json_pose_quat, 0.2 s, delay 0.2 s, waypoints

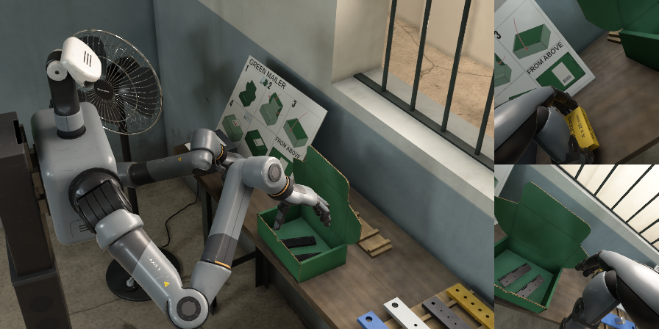R 541 -264 229, 0 0 -100, 100 0 0, 96, tips 17 -13 122, 29 106 123, 6 107 125, -18 107 121. L 520 145 35, -1 0 -100, -98 -22 1, 66, tips 17 -6 124, 27 -88 125, 6 -89 124, -16 -82 121. Base. Camera -28 -1464 1414, 27 75 -61, 94 -35 -1
{"right": {"position": [0.541, -0.264, 0.229], "rotation": [0.001, -0.707, -0.707, 0.000], "gripper": 0.096, "thumb": [0.017, -0.013, 0.122], "index": [0.029, 0.106, 0.123], "middle": [0.006, 0.107, 0.125], "ring": [-0.018, 0.107, 0.121]}, "left": {"position": [0.520, 0.145, 0.035], "rotation": [0.005, 0.780, -0.626, -0.002], "gripper": 0.066, "thumb": [0.017, -0.006, 0.124], "index": [0.027, -0.088, 0.125], "middle": [0.006, -0.089, 0.124], "ring": [-0.016, -0.082, 0.121]}, "base": [0.000, 0.000, 0.000]}

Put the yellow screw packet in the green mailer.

{"right": {"position": [0.541, -0.263, 0.230]}, "left": {"position": [0.520, 0.145, 0.045], "rotation": [0.006, 0.780, -0.625, -0.004], "gripper": 0.051, "thumb": [0.018, -0.017, 0.124], "index": [0.027, -0.081, 0.125], "middle": [0.006, -0.085, 0.124]}}
